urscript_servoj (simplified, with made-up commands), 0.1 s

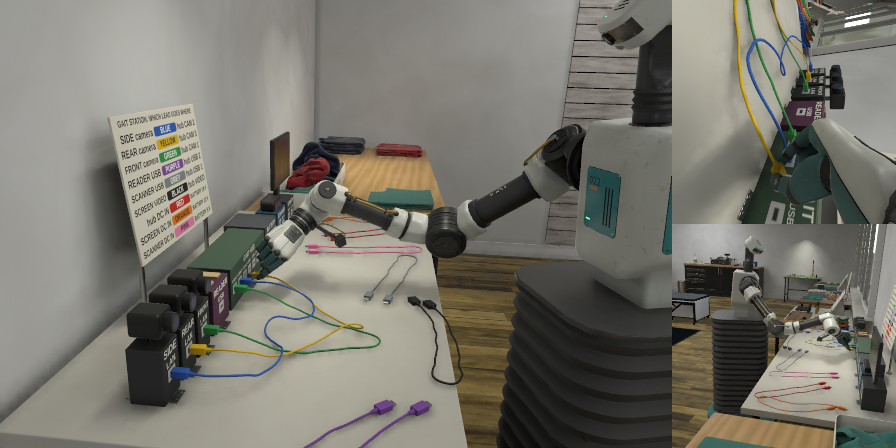R joints 40 32 73 65 -69 -98, 657 -399 852, 65 -16 -74, 28 96 4, 3, tips 16 34 124, 16 59 125, 7 45 62, -10 43 55, -22 42 50. Torso joints 283. Base. Camera 675 781 1325, -15 -95 -28, -99 15 2
servoj([0.6992, 0.5600, 1.2786, 1.1264, -1.1956, -1.7053])
rq_move(247)
set_thumb([0.016, 0.034, 0.124])
set_index([0.016, 0.059, 0.125])
set_middle([0.007, 0.045, 0.062])
set_ring([-0.010, 0.043, 0.055])
set_little([-0.022, 0.042, 0.050])
set_torso([0.283])
set_base([0.000, 0.000, 0.0000])

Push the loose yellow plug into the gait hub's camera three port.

servoj([0.7113, 0.5650, 1.2473, 1.1590, -1.1820, -1.7132])
rq_move(255)
set_thumb([0.018, 0.048, 0.120])
set_index([0.018, 0.045, 0.120])
set_ring([-0.010, 0.044, 0.055])
set_base([0.000, 0.000, -0.0001])
